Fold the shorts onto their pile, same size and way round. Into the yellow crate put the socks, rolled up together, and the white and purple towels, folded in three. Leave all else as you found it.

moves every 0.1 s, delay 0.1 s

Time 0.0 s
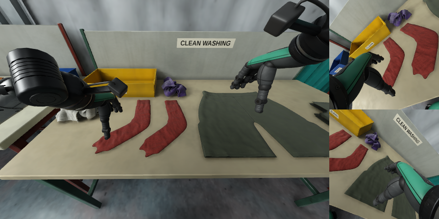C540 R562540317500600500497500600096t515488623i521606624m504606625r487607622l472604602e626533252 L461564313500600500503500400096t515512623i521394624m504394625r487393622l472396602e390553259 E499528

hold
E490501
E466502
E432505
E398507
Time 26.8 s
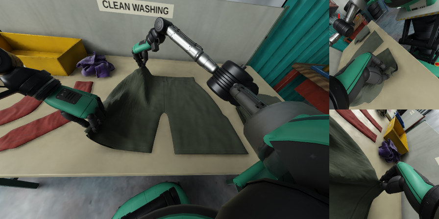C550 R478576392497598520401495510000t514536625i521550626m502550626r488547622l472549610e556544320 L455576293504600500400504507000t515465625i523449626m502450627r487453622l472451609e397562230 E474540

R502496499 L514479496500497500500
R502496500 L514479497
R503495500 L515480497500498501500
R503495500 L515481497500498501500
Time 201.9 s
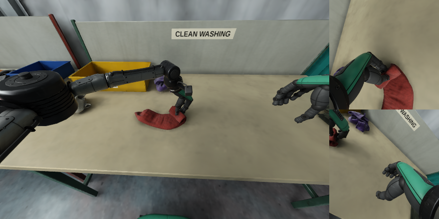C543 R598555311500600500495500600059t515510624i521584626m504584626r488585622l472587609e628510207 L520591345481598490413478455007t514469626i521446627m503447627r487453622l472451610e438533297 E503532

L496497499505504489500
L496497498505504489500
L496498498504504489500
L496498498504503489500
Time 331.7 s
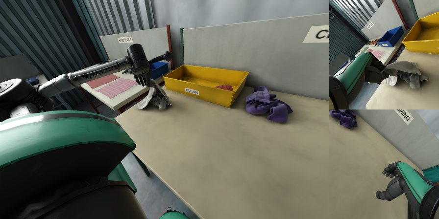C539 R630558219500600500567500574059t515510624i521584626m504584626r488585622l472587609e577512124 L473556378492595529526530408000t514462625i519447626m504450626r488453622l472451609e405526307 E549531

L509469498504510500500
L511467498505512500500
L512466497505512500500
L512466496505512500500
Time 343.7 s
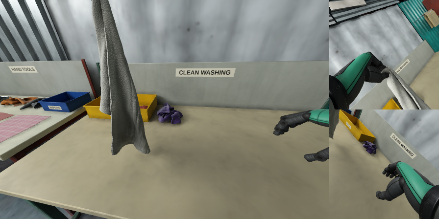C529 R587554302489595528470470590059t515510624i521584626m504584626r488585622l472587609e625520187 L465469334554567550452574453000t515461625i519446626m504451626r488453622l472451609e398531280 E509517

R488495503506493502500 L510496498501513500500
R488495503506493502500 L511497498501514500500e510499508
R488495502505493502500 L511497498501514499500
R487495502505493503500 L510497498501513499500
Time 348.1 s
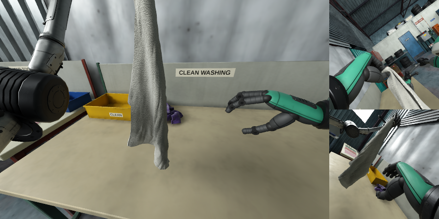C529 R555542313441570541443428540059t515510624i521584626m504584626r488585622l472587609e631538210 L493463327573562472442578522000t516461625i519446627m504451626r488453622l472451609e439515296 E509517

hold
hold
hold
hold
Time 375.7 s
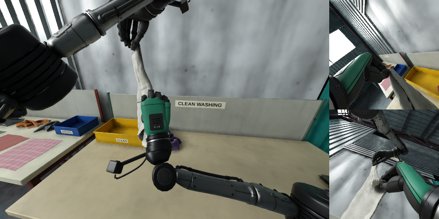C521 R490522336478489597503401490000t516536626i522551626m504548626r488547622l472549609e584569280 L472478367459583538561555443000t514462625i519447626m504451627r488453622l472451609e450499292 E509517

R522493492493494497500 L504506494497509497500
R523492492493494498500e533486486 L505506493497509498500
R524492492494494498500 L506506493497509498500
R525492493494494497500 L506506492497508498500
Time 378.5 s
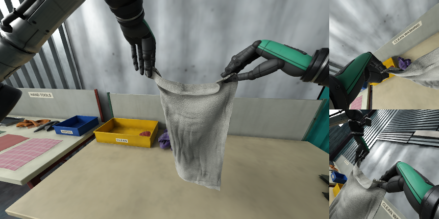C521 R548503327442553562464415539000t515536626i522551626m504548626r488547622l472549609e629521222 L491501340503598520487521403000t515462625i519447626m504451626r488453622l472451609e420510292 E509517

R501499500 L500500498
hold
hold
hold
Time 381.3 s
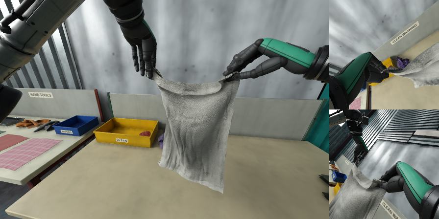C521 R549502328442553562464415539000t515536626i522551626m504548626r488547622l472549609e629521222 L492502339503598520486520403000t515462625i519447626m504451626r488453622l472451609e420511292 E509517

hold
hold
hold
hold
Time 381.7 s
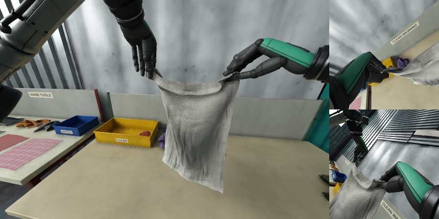C521 R549502328442553562464415539000t515536626i522551626m504548626r488547622l472549609e629521222 L492502339503598520486520403000t515462625i519447626m504451626r488453622l472451609e420511292 E509517

hold
hold
hold
hold
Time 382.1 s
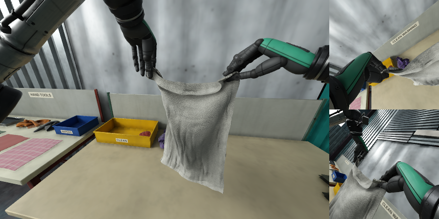C521 R549502328442553562464415539000t515536626i522551626m504548626r488547622l472549609e629521222 L492502339503598520486520403000t515462625i519447626m504451626r488453622l472451609e420511292 E509517

hold
hold
hold
R500498497499500499500 L499498497
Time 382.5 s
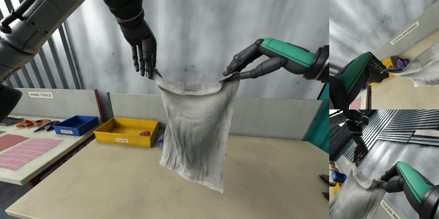C521 R549502328442553562464415539000t515536626i522551626m504548626r488547622l472549609e629521222 L492502339503598520486520403000t515462625i519447626m504451626r488453622l472451609e420511292 E509517

R499497494 L498498493499500500500
R499496489499500499500 L497496488498500501500e496492494
R499496486498500498500e501503493 L496496485498500501500e493488490
R499494483498500498500 L495494482497500500500e491486487
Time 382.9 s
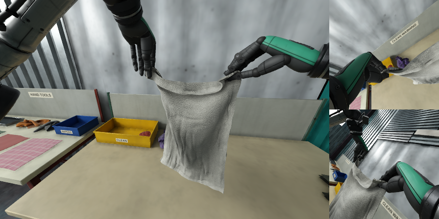C521 R549502326443554561463416540000t515536626i522551626m504548626r488547622l472549609e629521220 L491501337503598518486518403000t515462625i519447626m504451626r488453622l472451609e419510291 E509517

R499494483497500498500 L495495480497500500500e492487487
R498493482498500498500e502506493 L495494480496500501500e493486486
R499494482498500497500e502509495 L495494481496500501500e493486486
R500494484498500498500 L495494482e493487486
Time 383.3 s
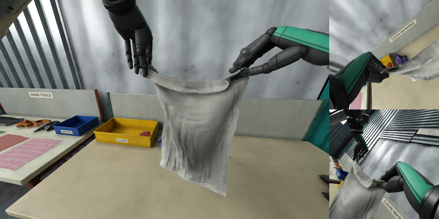C521 R548499319444558560461418542000t515536626i522551626m504548626r488547622l472549609e629522217 L489499329502599514486515402000t515462625i519447626m504451626r488453622l472451609e416504286 E509517

R499495485498499498500 L496495484498500500500e494489487
R498496488498499498500 L497496487498500500500e496493491
R499497491 L497497491498500500500
L498498495
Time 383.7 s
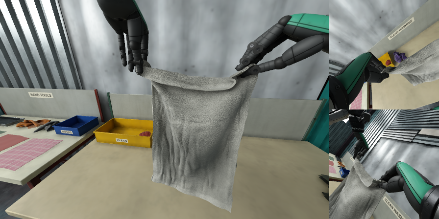C521 R548498313446561558458421544000t515536626i522551626m504548626r488547622l472549609e630525215 L488497322502599511486511402000t515462625i519447626m504451626r488453622l472451609e413500281 E509517

R500499499499500500500
R500500500
hold
hold
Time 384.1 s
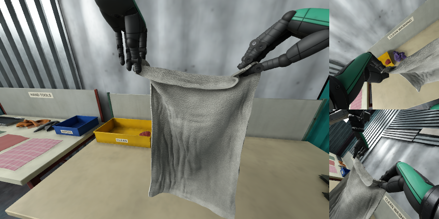C521 R548497311446562557458421545000t515536626i522551626m504548626r488547622l472549609e630525214 L487497321502599510485510402000t515462625i519447626m504451626r488453622l472451609e413499280 E509517

R500503500e502510506 L501503500e504508507
R500510501e503521511 L501510501e507520515
R500520503e503531512 L501520503499500501500e509532521
R500525503e503534511 L500525504e509537522
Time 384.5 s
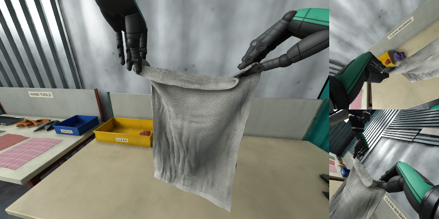C521 R548498311446562557458421545000t515536626i522551626m504548626r488547622l472549609e631528216 L488497321502599510485510402000t515462625i519447626m504451626r488453622l472451609e414501283 E509517

R500527502e503534508 L500527502e508537520
R500523501e502530507 L500523500e505531514
R499522499e502528506 L500522499e502526509
R499520499e501526506 L500519499e500521505
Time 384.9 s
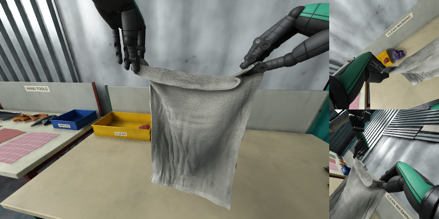C523 R548499309446562557458421545000t515536626i522551626m504548626r488547622l472549609e631531216 L487499318501600509485509402000t515462625i519447626m504451626r488453622l472451609e417506287 E509517

R500519499e501526507 L500519500499500500500e499519503
R500520500e501528507 L500521500e499520503
R500522500e502530508 L499522500e498521503
R500522499e502530507 L499522499e498521503
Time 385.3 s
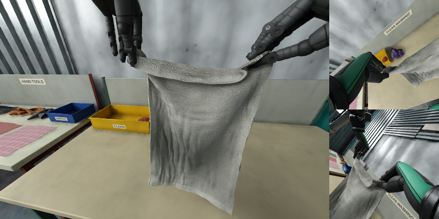C525 R547497304446562557458421545000t515536626i522551626m504548626r488547622l472549609e631532214 L486497314502600509486509401000t515462625i519447626m504451626r488453622l472451609e416504284 E509517

R500520498e502529508 L499520498e498520503
R499514497e501527511 L500515497501500500500e500517502
R499507497e501521511 L500507497e501510501
R500500497e501510507 L500501497
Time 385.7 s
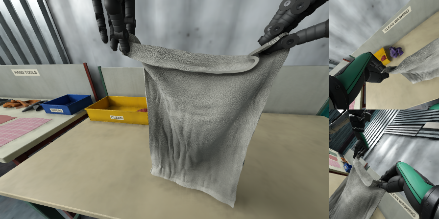C528 R546494299446562557457422545000t515536626i522551626m504548626r488547622l472549609e631532213 L485493308502600509486509401000t515462625i519447626m504451626r488453622l472451609e415500280 E509517

hold
hold
hold
hold
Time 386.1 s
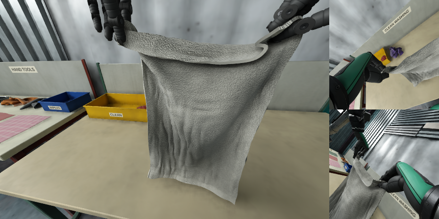C529 R546491297446562557457421545000t515536626i522551626m504548626r488547622l472549609e631532214 L485491306502600510486510402000t515462625i519447626m504451626r488453622l472451609e415499279 E509517

E496506
E486527
E473553
E466569
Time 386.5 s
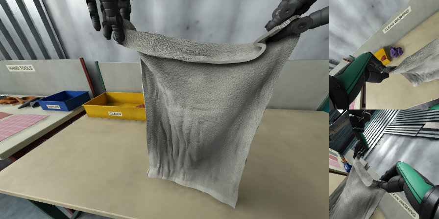C530 R545491298445562556457421544000t515536626i522551626m504548626r488547622l472549609e631532215 L484491306501600509487509401000t515462625i519447626m504451626r488453622l472451609e414498278 E508519

E469563
hold
hold
hold
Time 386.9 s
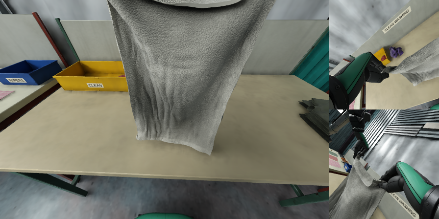C545 R536485305439562549452421539000t515536626i522551626m504548626r488547622l472549609e631526234 L474485306500600510499510400000t515462625i519447626m504451626r488453622l472451609e408492269 E501533

hold
hold
hold
hold
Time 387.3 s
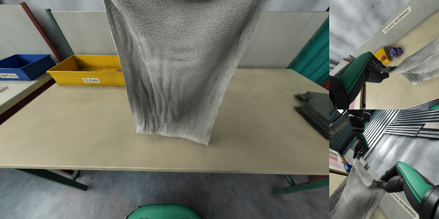C546 R535485306438562549451421538000t515536626i522551626m504548626r488547622l472549609e631525236 L473484306500600510500510400000t515462625i519447626m504451626r488453622l472451609e408492269 E500534

hold
R500502501 L500503501
R499506504 L499508503e494502496
R499510507 L499515507e490502492
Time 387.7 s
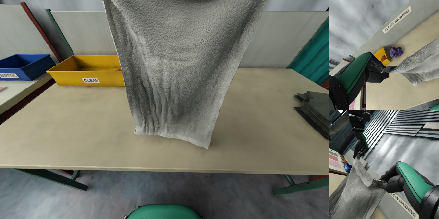C546 R535485306438562549451421538000t515536626i522551626m504548626r488547622l472549609e631525235 L473485306500600510500510400000t515462625i519447626m504451626r488453622l472451609e408492269 E500534

R499513509 L499519509e489502491
R500515511 L499522511499500500500e489503492
R500516512 L499523512e490503493
R500518514 L499523513499500500500e491504494
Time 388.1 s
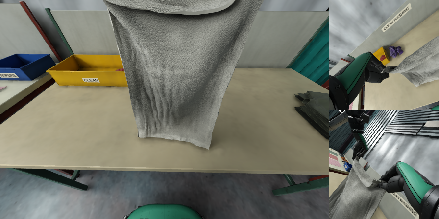C546 R534490309438562548451422538000t515536626i522551626m504548626r488547622l472549609e631526235 L473492309500600509500509400000t515462625i519447626m504451626r488453622l472451609e404493265 E500534

R500519515499501499500 L500522515e494506498
R500519516 L500522516499500500500e496508502
R500519517499501498500 L500521517
R499519518499501498500 L500521518
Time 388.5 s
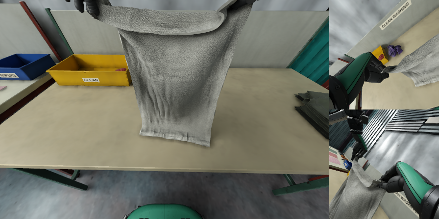C546 R534497315439563548451422539000t515536626i522551626m504548626r488547622l472549609e631527236 L473501315500600508500508400000t515462625i519447626m504451626r488453622l472451609e401495265 E500534

R499520518498501498500 L500520518
R500520519498502498500 L500520519499500500500
R500520520 L500519520
R500520520499501498500 L500519521
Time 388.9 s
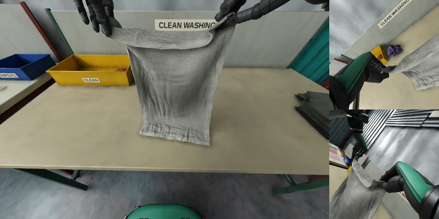C546 R534505323442566548449424542000t515536626i522551626m504548626r488547622l472549609e631529239 L473509323500600507500507400000t515462625i519447626m504451626r488453622l472451609e401499267 E500534

R500520520499501498500 L501519520
R500520520498501498500 L501519520499500499500
R499520520498502498500 L500518520
R499519520 L500519521
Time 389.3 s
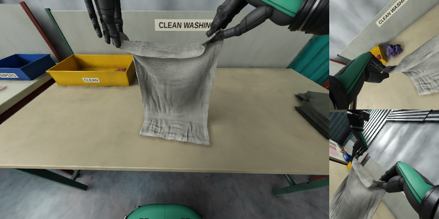C546 R534514331444568547448427544000t515536626i522551626m504548626r488547622l472549609e629531244 L473517331500600506500506400000t515462625i519447626m504451626r488453622l472451609e401502270 E500534

R499519519499502499500 L500519520
R501519520499502499500 L500519519
R500518519499502499500 L500519519
R500519520500502499500 L500518520
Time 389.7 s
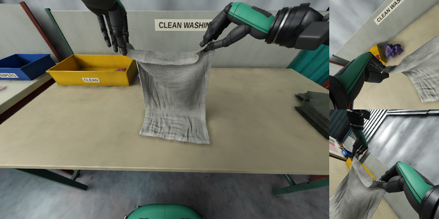C546 R534522339446570547448428546000t515536626i522551626m504548626r488547622l472549609e628533249 L473525340500600505501505400000t515462625i519447626m504451626r488453622l472451609e402506273 E500534

R500518520500502499500 L501518520
R500519520499502499500e495502511 L500519520
R500518520499503499500 L500519520
R499517520 L500518520
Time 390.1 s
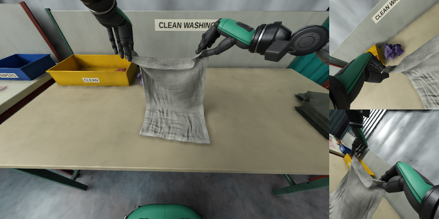C546 R534530348448571548448430549000t515536626i522551626m504548626r488547622l472549609e626535254 L473533348500600505501505400000t515462625i519447626m504451626r488453622l472451609e404510276 E500534

R499518520500502499500 L500517520
R500519520499502499500 L500518521
R501518520499503499500 L501518521
R500518521499503499500 L501518521
